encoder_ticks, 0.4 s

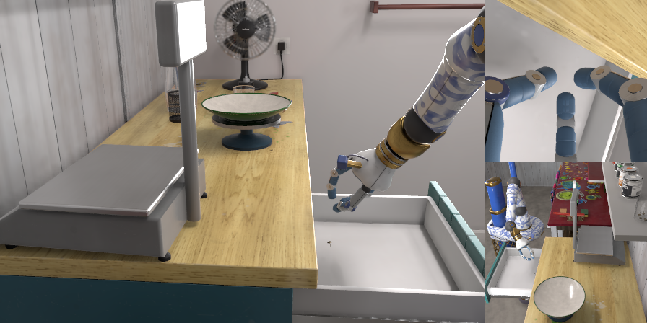R joints 57 24 -9 107 60 39 -37, 399 -436 8, 61 -15 -78, 17 -93 32, 18, tips 0 -18 147, 14 9 146, -14 8 146. Torso joints 443. Camera 205 489 438, 39 -86 -34, -91 -41 -2
2702,2323,1941,3261,2734,2496,1630,18,0,-18,147,14,9,146,-14,8,146,443

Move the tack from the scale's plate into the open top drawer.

2715,2324,1943,3272,2744,2496,1606,24,0,-19,147,18,10,146,-17,10,147,443
